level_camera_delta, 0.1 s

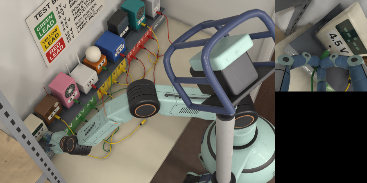R -483 1431 670, -69 61 39, 29 -26 92, 2, tips 0 -10 133, 6 3 130, -9 6 133. Base. Camera 1541, -6 84 53, 100 7 0

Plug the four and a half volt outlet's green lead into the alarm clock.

R493500503497501495498t500504497i498499499m505496496 B500500500
